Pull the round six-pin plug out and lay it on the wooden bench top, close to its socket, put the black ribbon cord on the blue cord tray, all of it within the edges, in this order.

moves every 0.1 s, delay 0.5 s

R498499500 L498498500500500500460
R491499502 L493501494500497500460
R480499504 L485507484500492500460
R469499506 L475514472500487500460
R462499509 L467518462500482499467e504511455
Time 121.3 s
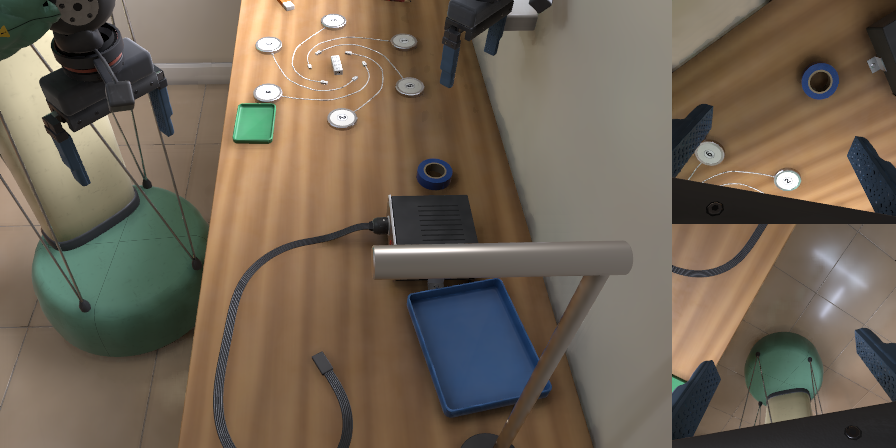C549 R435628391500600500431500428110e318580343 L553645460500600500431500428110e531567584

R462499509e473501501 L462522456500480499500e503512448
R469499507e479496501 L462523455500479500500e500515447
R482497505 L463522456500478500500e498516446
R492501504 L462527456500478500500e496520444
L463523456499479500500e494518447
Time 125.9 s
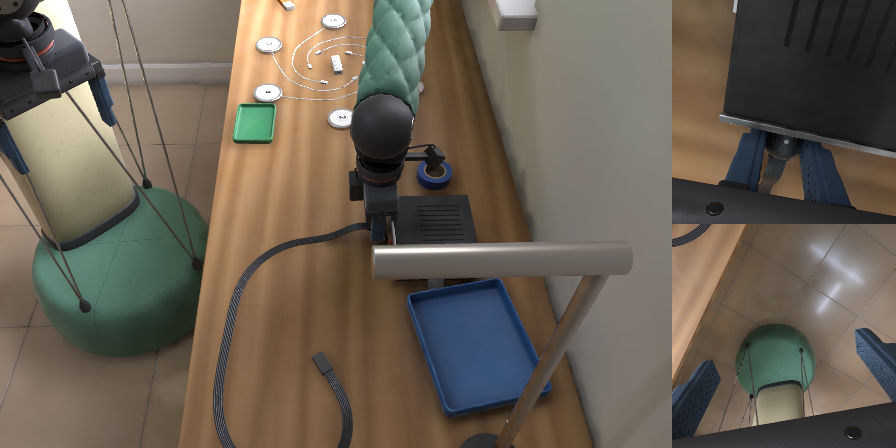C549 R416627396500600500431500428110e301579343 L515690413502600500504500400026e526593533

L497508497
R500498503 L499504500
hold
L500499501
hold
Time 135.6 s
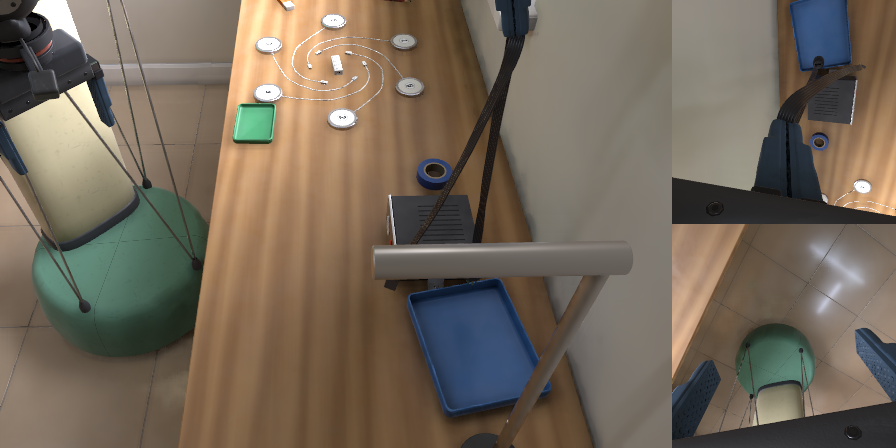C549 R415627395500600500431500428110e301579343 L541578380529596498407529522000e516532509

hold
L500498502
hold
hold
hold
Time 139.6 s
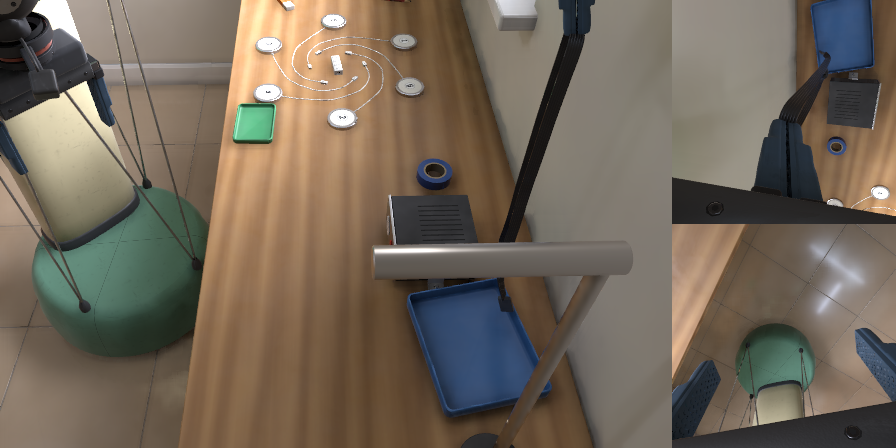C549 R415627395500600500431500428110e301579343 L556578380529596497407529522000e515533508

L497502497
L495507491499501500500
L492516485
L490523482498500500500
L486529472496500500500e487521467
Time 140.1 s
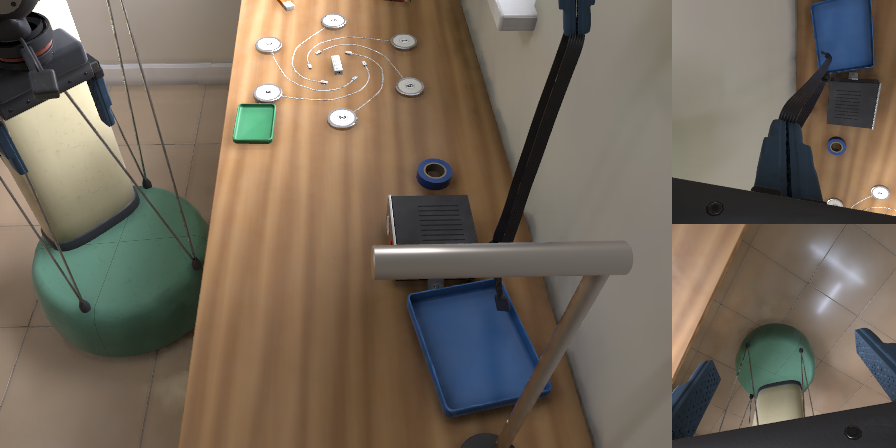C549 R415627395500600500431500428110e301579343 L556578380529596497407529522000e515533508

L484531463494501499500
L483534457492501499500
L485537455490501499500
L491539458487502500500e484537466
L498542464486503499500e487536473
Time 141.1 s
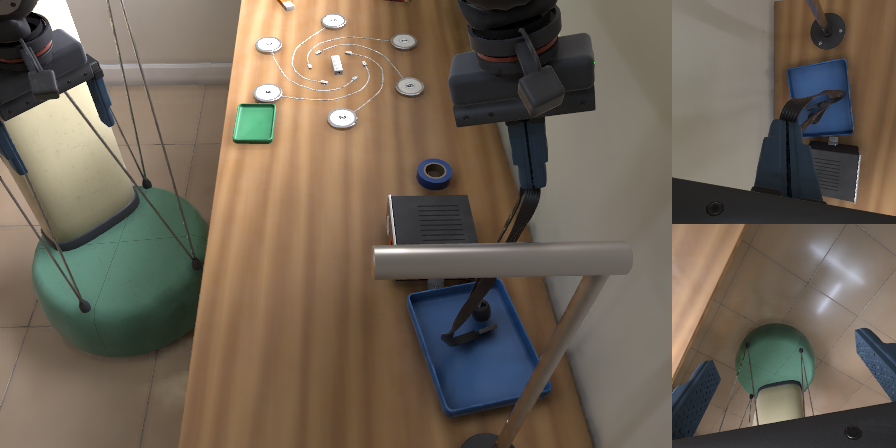C549 R415628395500600500431500428110e302579343 L545604351529594481408533519000e508549489

L528540547508499500500e505519510
L516536559514498500500
L504535568518497501500
L489533571517497501500e513509524
L477530569514498500500e515505529
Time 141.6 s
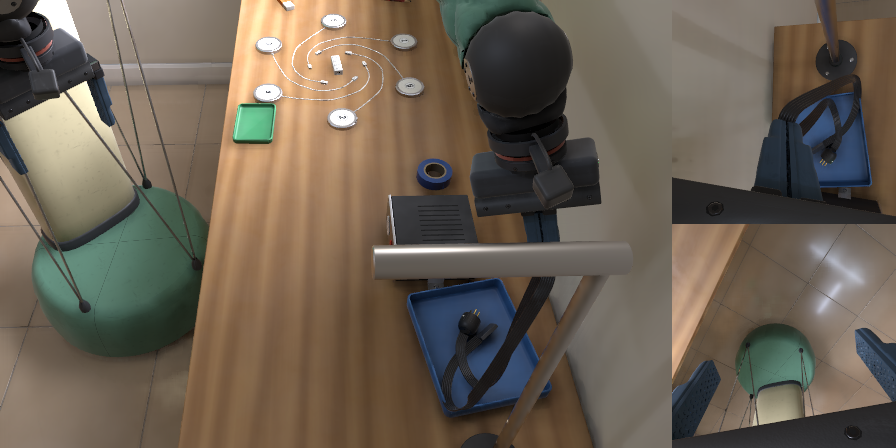C549 R415627395500600500431500428110e302579343 L555628347529590469408535517000e509565489

L469527557509499500500e513508527
Re504501500 L466526540505499501500e508510518
L470528515
L478527490
R499502501 L488532467500500500500
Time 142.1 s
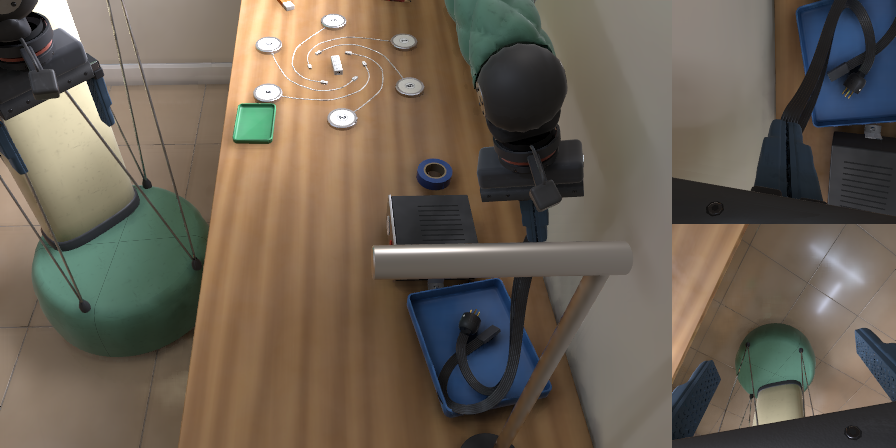C549 R415628396500600500431500428110e301578343 L562646373529595489407531521000e519568505

L497532451497501500500
L502532442492502500500e466536444
L504535440486502500500e464540448
R500497503 L504534441479503499500e468544460
L502533446475503498500e471546471
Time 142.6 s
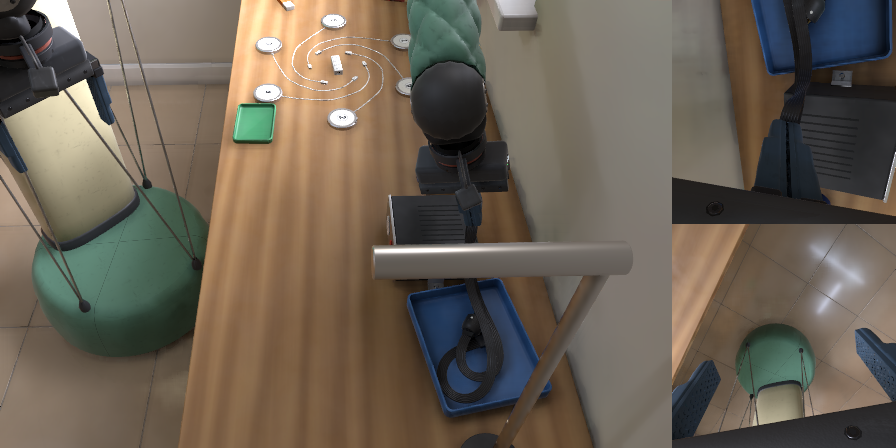C549 R415627396500600500431500428110e301578343 L547663392529596500407529523000e522572513

L501525460477503498500e477539480
L500515474483503498500
R500499502 L500505488490502499500
L499500497
hold
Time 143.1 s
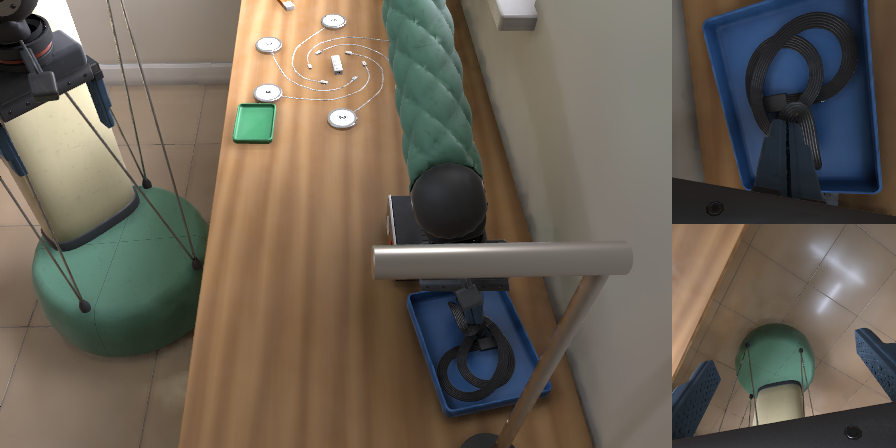C549 R415628395500600500431500428110e302578343 L548682362529594483407532520000e509589491

hold
L500497502
hold
L499497502
L499496502
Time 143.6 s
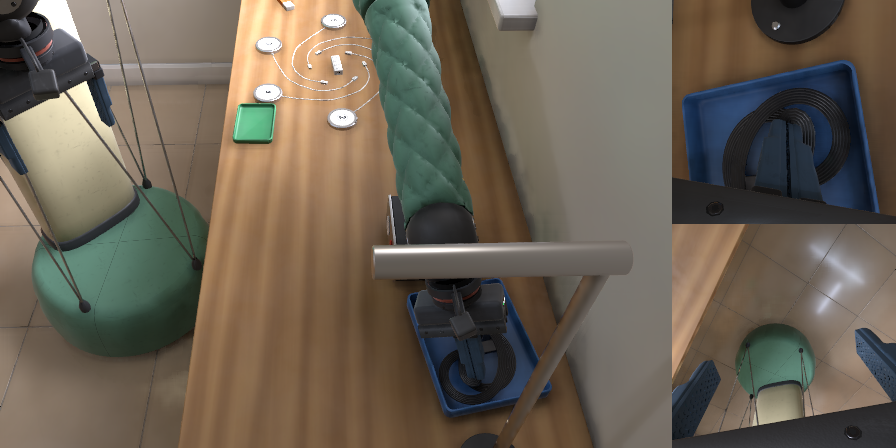C549 R415627395500600500431500428110e301578343 L548691349529587459408537515000e504598489

hold
hold
hold
L499498501500500500524
hold
L499498502
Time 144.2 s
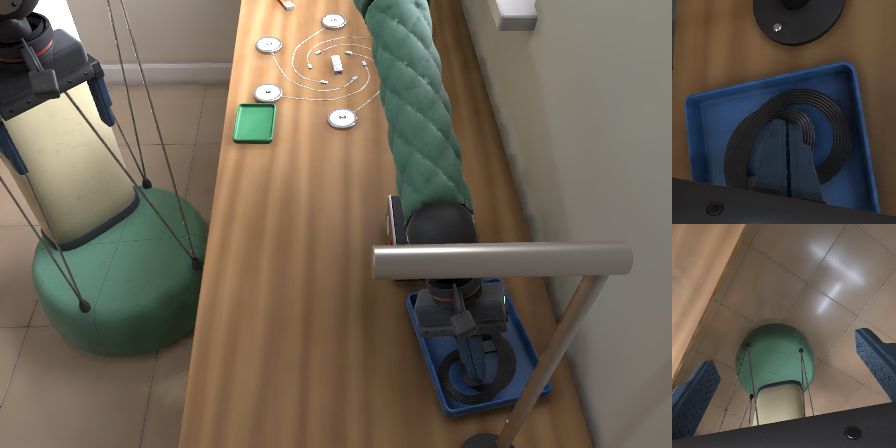C549 R416627395500600500431500428110e302578343 L548691349529587459409538515000e505598489

hold
L500496502
L500486502
L499473502
L499462503
L497459505500500500536e503484499
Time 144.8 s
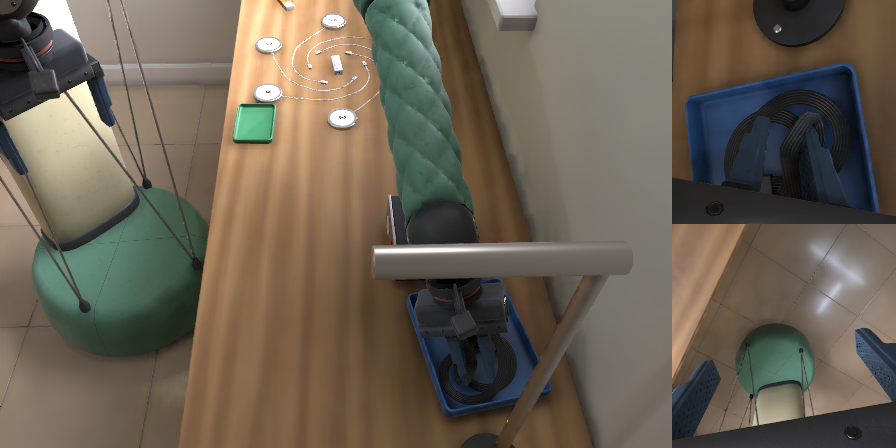C549 R415627395500600500431500428110e302578343 L548691349529587459409537515024e505598489

L493459512e509480507
L486462520e513481515
L479468532e518484527
L473473540e519484532
L471481544e517488532
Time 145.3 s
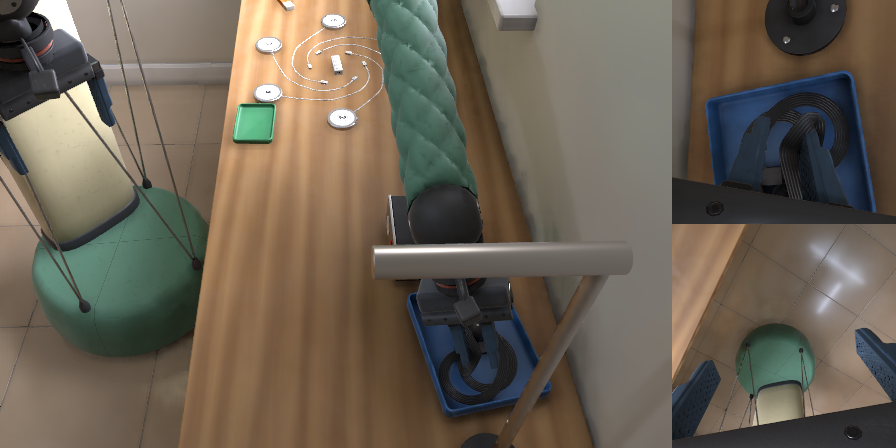C549 R416627395500600500431500428110e302578343 L548682349529587459409538515024e508593491

L471482542e514490530
L477486533e509495521
L484491523e505499513
L491496512
hold
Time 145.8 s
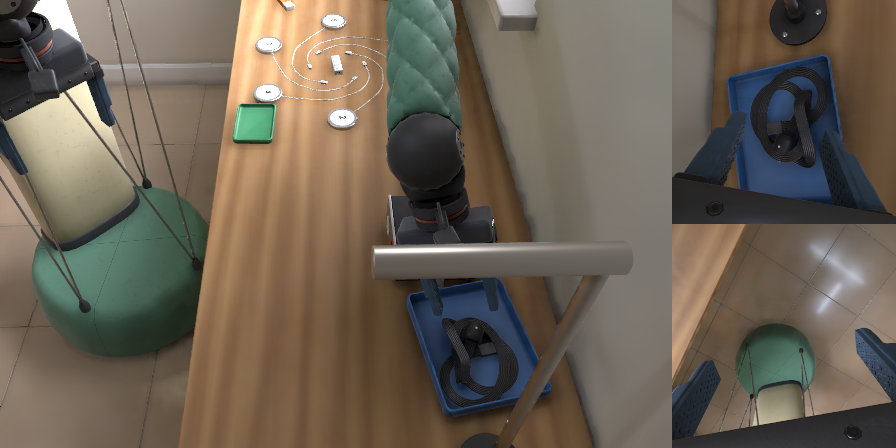C549 R415628395500600500431500428110e302579343 L539664361530586459409538515060e519580506

R500498501 L500498502500500500500
hold
hold
hold
hold
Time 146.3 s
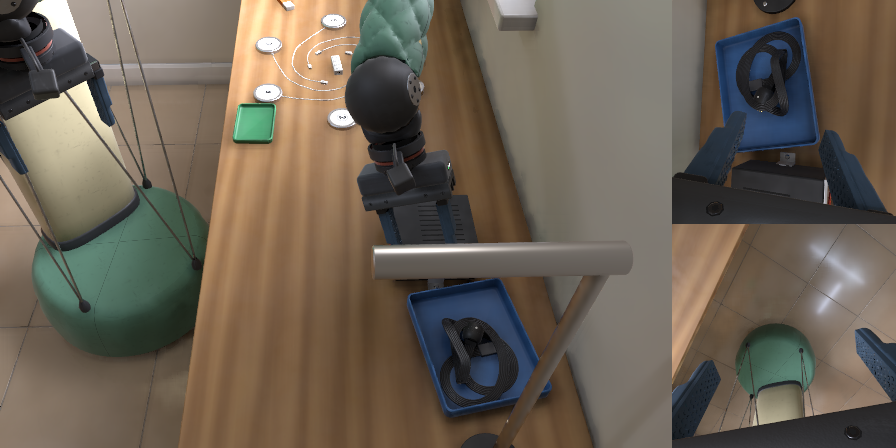C549 R415628395500600500431500428110e301579343 L529658375529586459409538515060e525575520

L499499500
L498500500
hold
hold
hold
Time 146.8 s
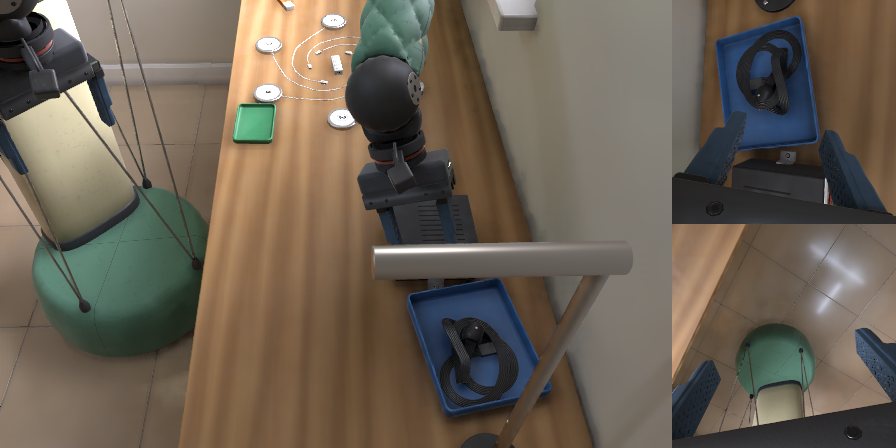C549 R416627395500600500431500428110e301579343 L529658376529586459409538515060e525574520

hold
hold
hold
hold
hold
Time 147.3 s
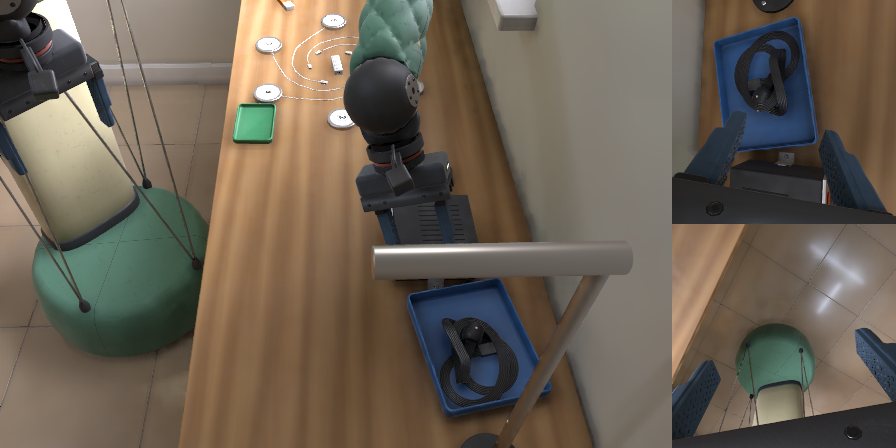C549 R415627395500600500431500428110e301579343 L529658375529586459409538515060e525575520

hold
hold
hold
hold
hold
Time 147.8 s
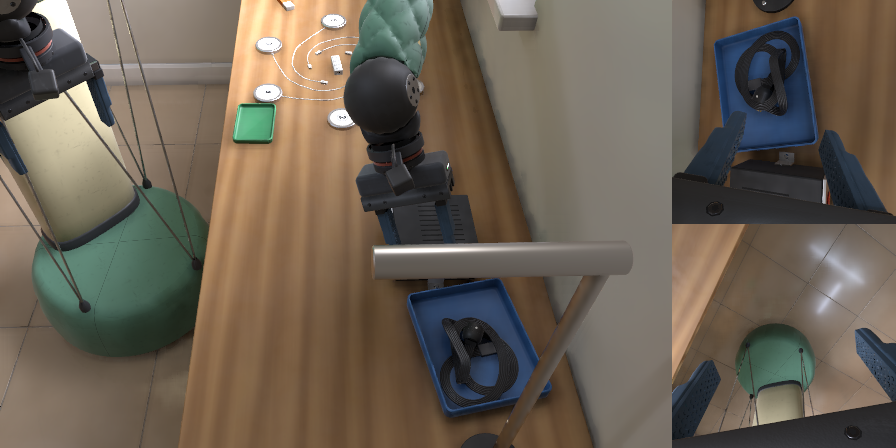C549 R415627395500600500431500428110e301579343 L529658375529586459409538515060e525575520

done
